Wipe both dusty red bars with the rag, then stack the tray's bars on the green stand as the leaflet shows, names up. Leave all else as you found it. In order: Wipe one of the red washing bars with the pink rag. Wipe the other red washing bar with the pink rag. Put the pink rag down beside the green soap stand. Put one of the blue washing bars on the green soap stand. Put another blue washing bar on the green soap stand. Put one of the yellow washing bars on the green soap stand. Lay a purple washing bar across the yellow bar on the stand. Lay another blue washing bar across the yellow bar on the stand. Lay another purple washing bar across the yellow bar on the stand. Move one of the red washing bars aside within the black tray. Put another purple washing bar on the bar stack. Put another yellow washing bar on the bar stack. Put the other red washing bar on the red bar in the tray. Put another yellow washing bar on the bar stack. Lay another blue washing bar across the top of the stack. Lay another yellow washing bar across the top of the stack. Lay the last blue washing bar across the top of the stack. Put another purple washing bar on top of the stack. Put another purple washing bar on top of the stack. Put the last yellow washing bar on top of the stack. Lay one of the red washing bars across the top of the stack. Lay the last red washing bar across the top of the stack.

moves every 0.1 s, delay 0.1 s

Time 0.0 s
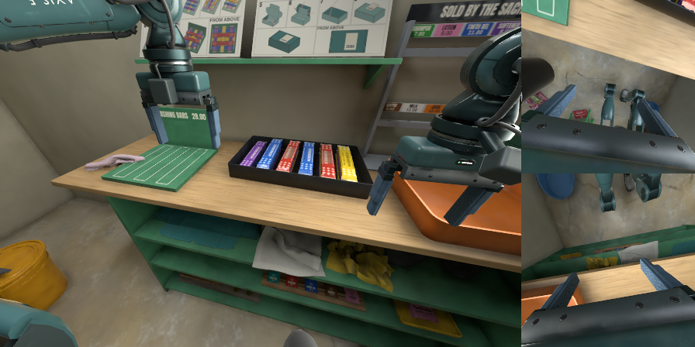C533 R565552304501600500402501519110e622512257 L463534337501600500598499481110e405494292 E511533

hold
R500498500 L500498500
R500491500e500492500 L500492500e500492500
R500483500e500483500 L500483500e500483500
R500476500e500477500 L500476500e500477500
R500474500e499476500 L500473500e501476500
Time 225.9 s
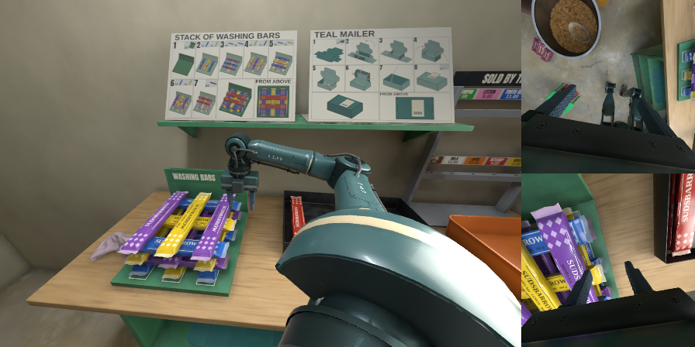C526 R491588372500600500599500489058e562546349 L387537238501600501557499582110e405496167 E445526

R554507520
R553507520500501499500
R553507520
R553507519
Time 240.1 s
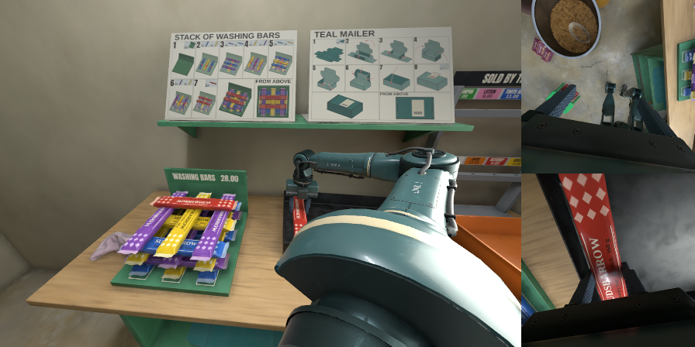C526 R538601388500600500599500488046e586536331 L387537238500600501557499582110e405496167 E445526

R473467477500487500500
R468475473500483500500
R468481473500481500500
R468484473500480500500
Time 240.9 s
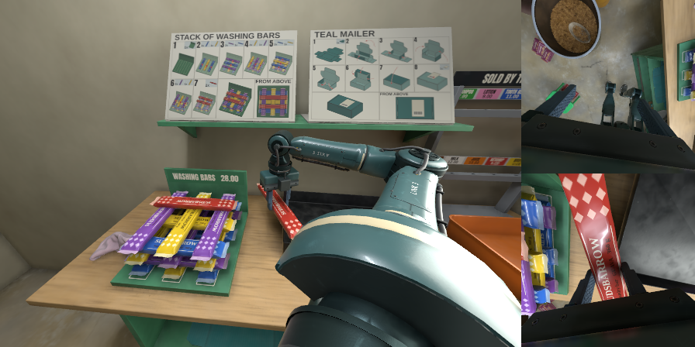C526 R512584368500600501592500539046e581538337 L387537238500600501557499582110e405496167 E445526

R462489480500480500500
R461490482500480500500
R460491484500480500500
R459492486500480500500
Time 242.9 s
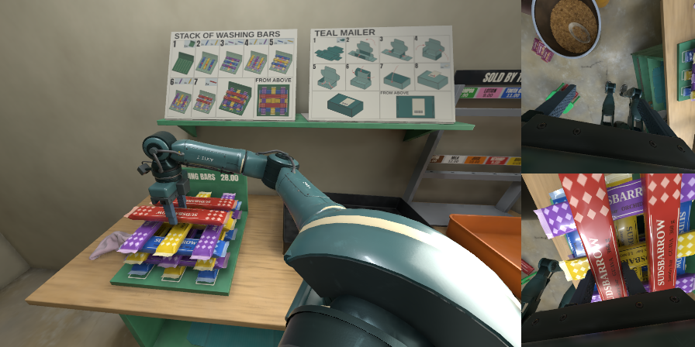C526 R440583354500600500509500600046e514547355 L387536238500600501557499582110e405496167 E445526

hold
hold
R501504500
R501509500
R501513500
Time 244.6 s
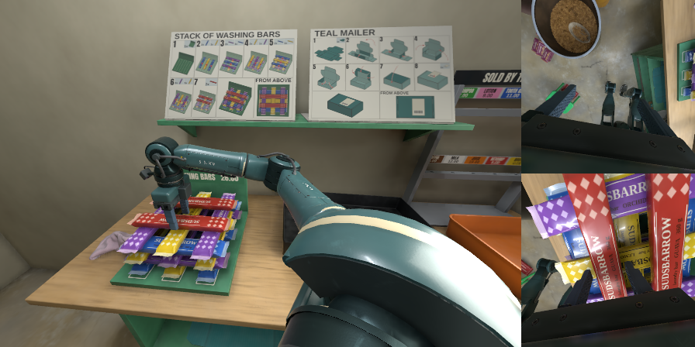C526 R442583354500600500509500600058e517547355 L387536238501600501557499582110e405496167 E445526

R545483501500500500511
R555491499
R558495496500500499523
R558497493
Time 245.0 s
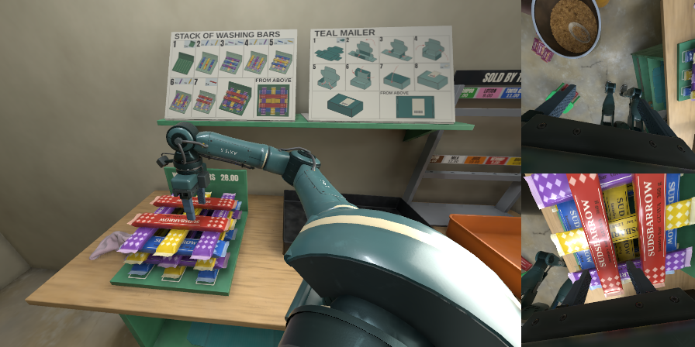C526 R461577354499600501509499600073e536545356 L387536238501600501557499582110e405496167 E445526

R558498491499500499518
R558498490
R558498490499500500515
R556499490
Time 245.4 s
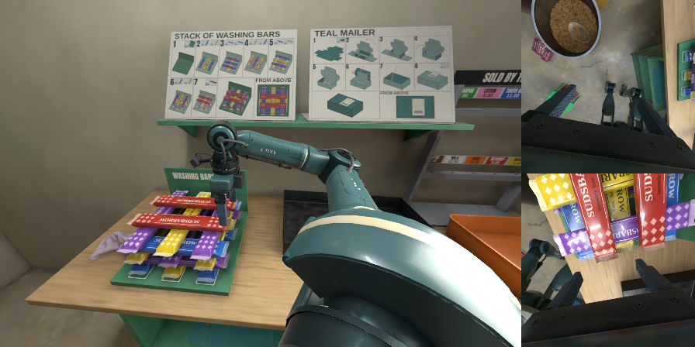C526 R485576351500600501509499600099e560543350 L387536238501600501557499582110e405496167 E445526

R552499490500500499506
R543499491
R533499493
R523500496
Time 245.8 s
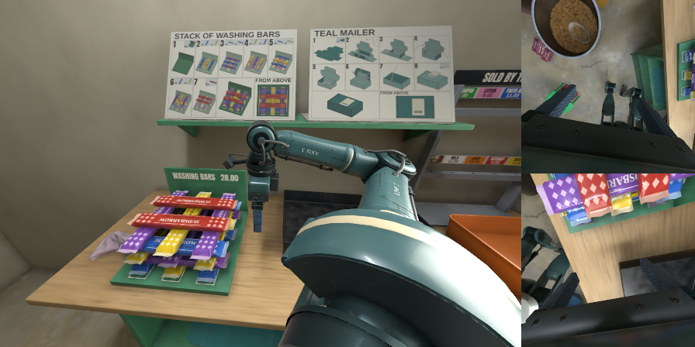C526 R505575347500600501509499600110e579540339 L387536238501600501557499582110e405496167 E445526

R514500498
R507502499
R502503500
R500503500
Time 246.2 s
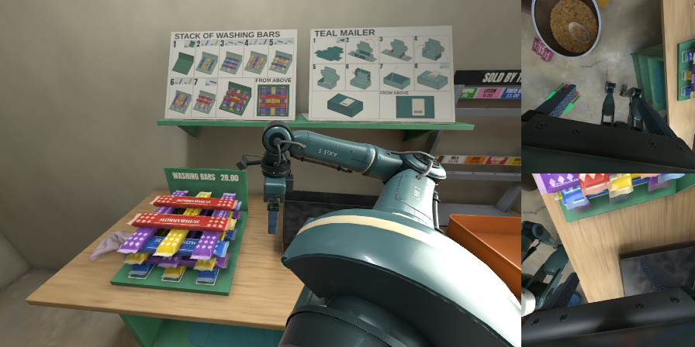C526 R510576346500600500509500600110e582540335 L387536238501600501557499582110e405496167 E445526

R500502500
hold
R500501501
hold
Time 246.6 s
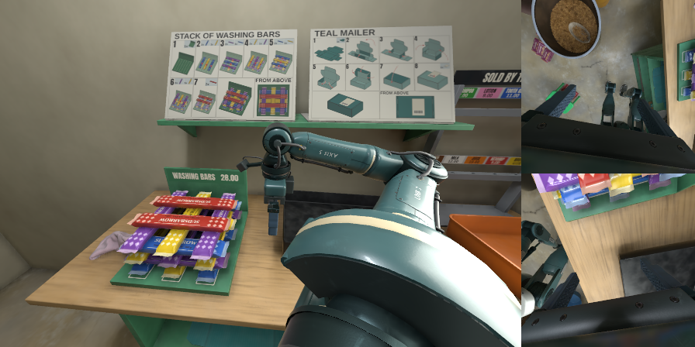C526 R510576346500600500509500600110e582540335 L387536238501600501557499582110e405496167 E445526

R500500500
hold
hold
hold
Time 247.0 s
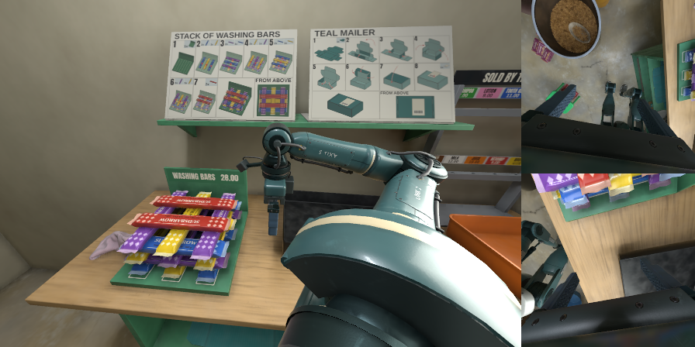C526 R510576346500600500509500600110e582540335 L387536238501600501557499582110e405496167 E445526

hold
hold
hold
hold
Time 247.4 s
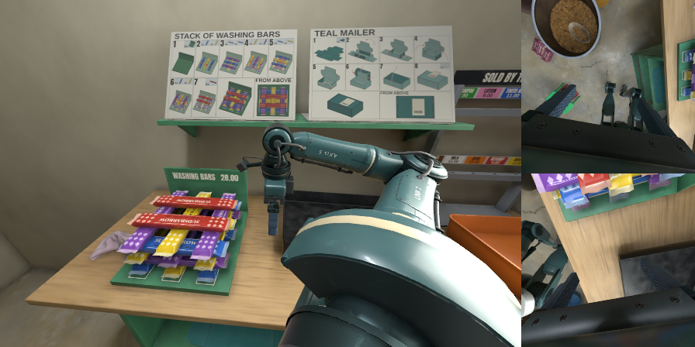C526 R510576346500600500509500600110e582540335 L387536238501600501557499582110e405496167 E445526

done
